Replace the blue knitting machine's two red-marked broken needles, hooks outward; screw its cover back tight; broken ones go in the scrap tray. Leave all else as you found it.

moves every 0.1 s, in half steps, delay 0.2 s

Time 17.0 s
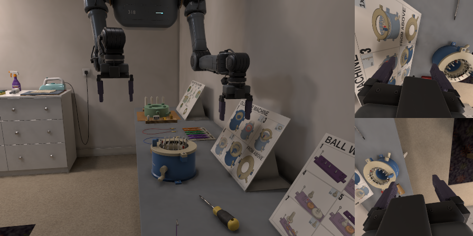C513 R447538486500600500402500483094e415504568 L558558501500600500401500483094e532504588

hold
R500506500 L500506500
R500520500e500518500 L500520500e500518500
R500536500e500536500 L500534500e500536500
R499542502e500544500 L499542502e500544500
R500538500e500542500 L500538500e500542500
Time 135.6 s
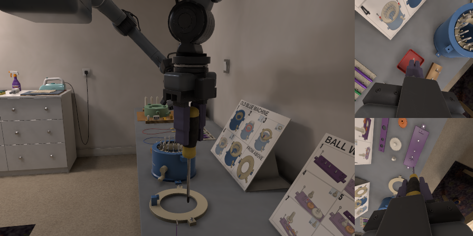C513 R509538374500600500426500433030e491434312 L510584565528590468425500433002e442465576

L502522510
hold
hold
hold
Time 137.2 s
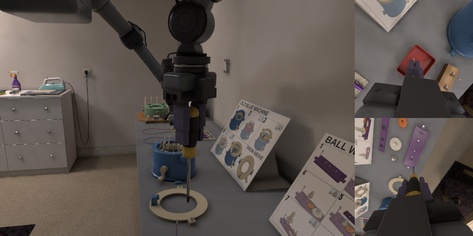C513 R509538374500600500426500433030e491434312 L511602567528591469426500433002e449478566

L500514500
hold
hold
hold
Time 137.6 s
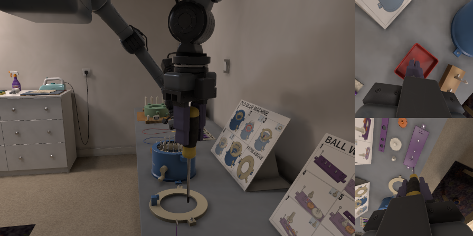C513 R509538374500600500426500433030e491434312 L511606567528591469426500433002e451481563

hold
hold
hold
hold
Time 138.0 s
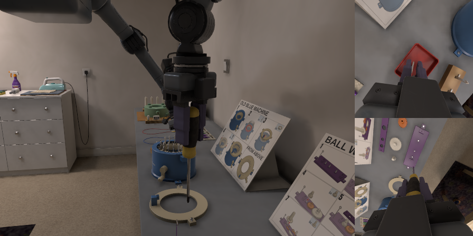C513 R509538374500600500426500433030e491434312 L511606567528591469426500433015e451481563

hold
L500478500e495474522
L497456497
L480446491507504505500
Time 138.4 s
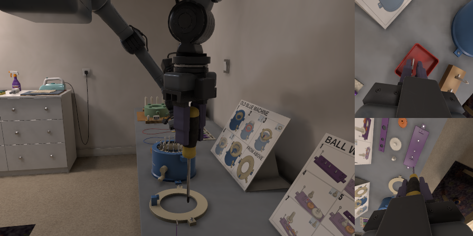C513 R509538374500600500426500433030e491434312 L511605567528591469426500433015e450479565

L456452470515512511500
L430474450525520517500
L407496438532526522500
L408502436532526522500
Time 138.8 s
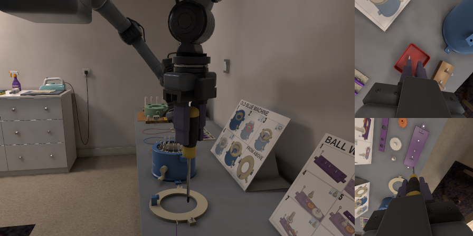C513 R509538374500600500426500433030e491434312 L505595563522594475422502438015e444467575

L423502447528522521500e512492498
L442502462520516515500e518498494
L462500473513510510500
L480500487508506506500
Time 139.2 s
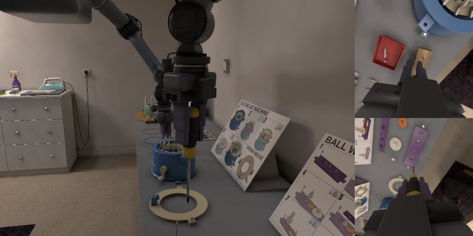C513 R509538374500600500426500433030e491434312 L486595550504600495412501453015e445464575

hold
L500500500499500502500
hold
hold
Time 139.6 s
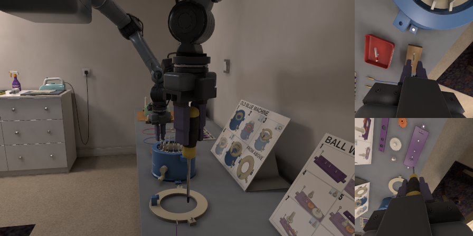C513 R509538374500600500426500433030e491434312 L482595548500600500410500457015e446465575

L503518499
L503534499500502500500
L501538498
L502532501
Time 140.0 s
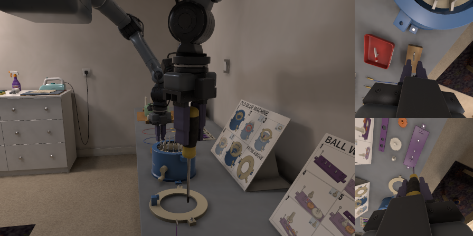C513 R509538374500600500426500433030e491434312 L482597548500600500410500457015e447467573

L500528500
L500526500
L501516498
hold
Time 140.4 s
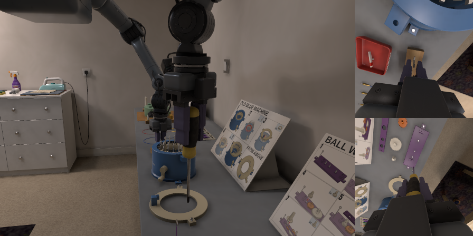C513 R509538374500600500426500433030e491434312 L482604548500600500410500457015e449472570

hold
L500500500500500500484
L500500500
hold
hold
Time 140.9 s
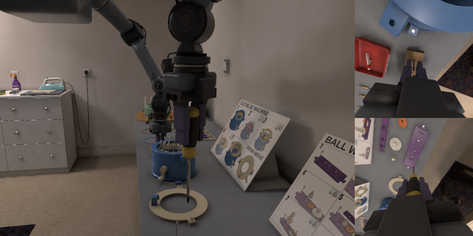C513 R509538374500600500426500433030e491434312 L482606548500600500410500457015e449472570

hold
hold
hold
hold
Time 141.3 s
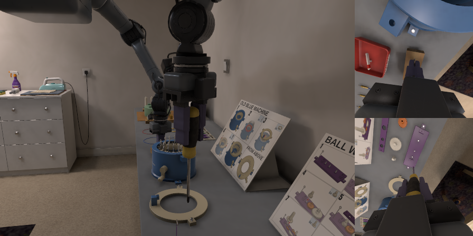C513 R509538374500600500426500433030e491434312 L482606548500600500410500457002e449472570

L500478500
L500456500500502500500
L501444503500510500500
L500436500500522500500
L500416500500544500500
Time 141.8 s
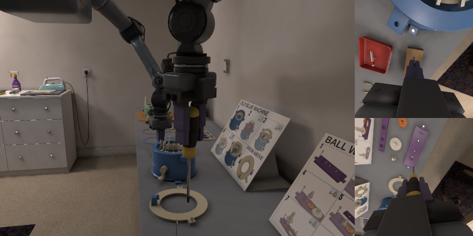C513 R509538374500600500426500433030e491434312 L482598548500600500408500460002e447467574

L500400500500568500500e478432530
L500394496500584500500
L501400483499594502500
L502432464501598503500
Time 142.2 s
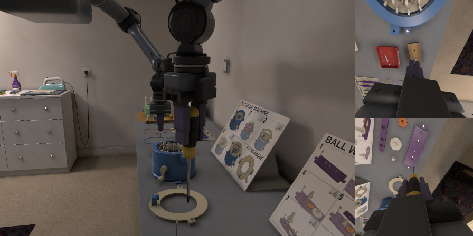C513 R509538374500600500426500433030e491434312 L483576547501600500400501507002e441453580

L508468447502598501500
L508490431500598500500e548500484
L509498428500598500500e556502481
L509500428500598500500e561506474
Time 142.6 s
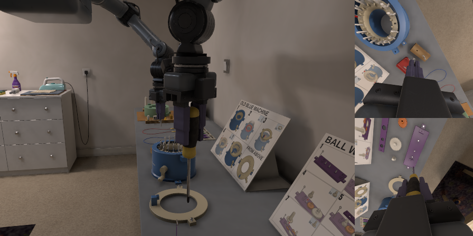C513 R509538374500600500426500433030e491434312 L483567536500600500432500574002e445450579

L507502429500596500500e560506471
L507500433500592500500e560506467
L507500438500586500500e557502468
L507506449500570500500e548506470
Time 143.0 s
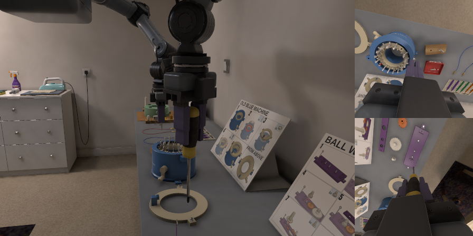C513 R509538374500600500426500433030e491434312 L485567521500600500500500600002e459451573

L505514463500552500500
L502528479500528500500
L501540492500510500500
L501544498
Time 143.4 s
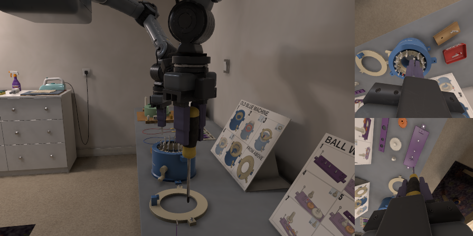C513 R509538374500600500426500433030e491434312 L486570512500600500539499592002e467453567

L500538500
L500520500e492520499
L499506502e492508503
hold
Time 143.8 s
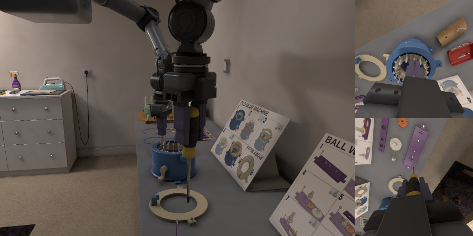C513 R509538374500600500426500433030e491434312 L486578512500600500541500591002e467459565

hold
hold
L498504499
L499510497
L499512497
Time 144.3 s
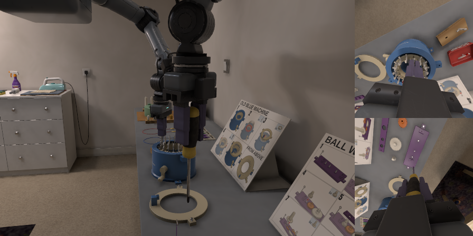C513 R509538374500600500426500433030e491434312 L486578512500600500540500591002e467459565

L500510500
L499510502
L500512500
L500512500
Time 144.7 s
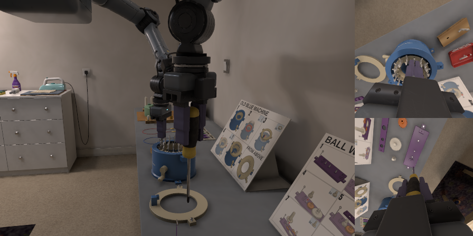C513 R509538374500600500426500433030e491434312 L486581512500600500540500591002e467460564

L500510500
L501510498
L501512498
L501512498
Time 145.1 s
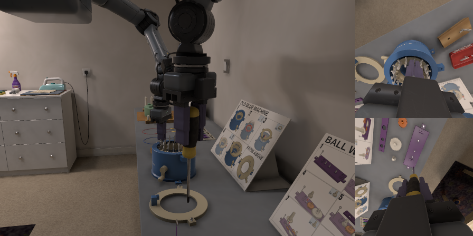C513 R509538374500600500426500433030e491434312 L486583512500600500540499591002e468462563

L500510500
L500510500
L501508498
hold
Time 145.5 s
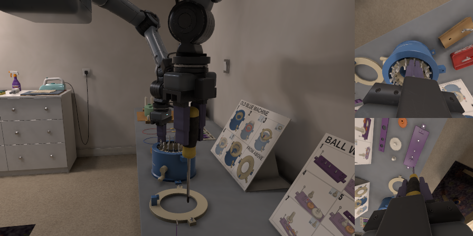C513 R509538374500600500426500433030e491434312 L486586512500600500540499591002e468463563

hold
L500502500498500499510
L500502500498500499507
hold
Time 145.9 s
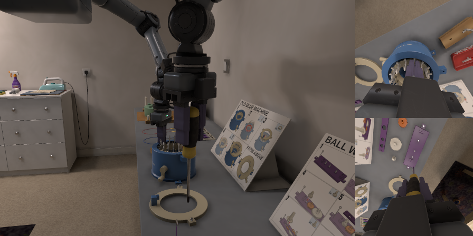C513 R509538374500600500426500433030e491434312 L486586512500600501541499591002e468463563

hold
hold
L500486500
L500468500
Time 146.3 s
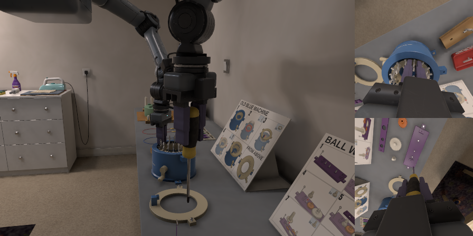C513 R509538374500600500426500433030e491434312 L486586512500600500540500591009e468464563

L506454496500502500500
L512450492500506500500
L536462476500518500500
L565484454499532502500
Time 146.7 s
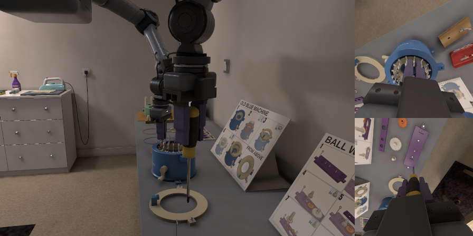C513 R509538374500600500426500433030e491434312 L487579511501600500542500591009e467459565

L579498443499540502500
L577500448500538500500
L558502462500530500500
L538508473500520500500
